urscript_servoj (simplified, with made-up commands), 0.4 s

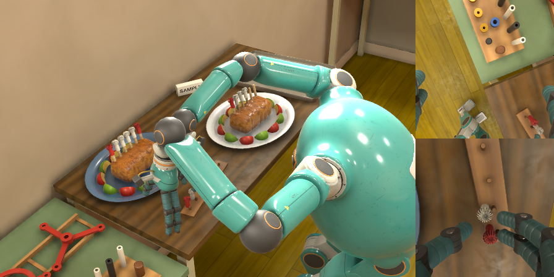R joints 146 13 -97 62 -56 81 88, 467 173 929, 0 -1 -100, -97 24 0, 27, tips 0 -23 145, 12 22 146, -12 22 147. L joints 146 107 -85 102 -78 110 -15, 438 450 1090, 18 11 -98, 75 -66 7, 126, tips 0 75 145, 12 -74 147, -12 -74 147. Torso joints 365. Base. Camera -31 1316 2048, 28 -74 -61, -95 -31 -6
right: servoj([2.5430, 0.2244, -1.6983, 1.0836, -0.9841, 1.4152, 1.5341])
right: rq_move(200)
right: set_thumb([0.000, -0.023, 0.145])
right: set_index([0.012, 0.022, 0.146])
right: set_middle([-0.012, 0.022, 0.147])
left: servoj([2.5565, 1.8753, -1.4801, 1.7847, -1.3548, 1.9271, -0.2588])
left: rq_move(0)
left: set_thumb([0.000, 0.075, 0.145])
left: set_index([0.012, -0.074, 0.147])
left: set_middle([-0.012, -0.074, 0.147])
set_torso([0.365])
set_base([0.000, 0.000, 0.0000])

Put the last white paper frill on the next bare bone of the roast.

right: servoj([2.5084, 0.2233, -1.7384, 1.1270, -0.9992, 1.3475, 1.5492])
right: rq_move(211)
right: set_thumb([0.000, -0.019, 0.145])
right: set_index([0.012, 0.018, 0.146])
right: set_middle([-0.012, 0.017, 0.147])
left: servoj([2.5539, 1.8764, -1.4823, 1.7866, -1.3549, 1.9237, -0.2588])
set_torso([0.366])
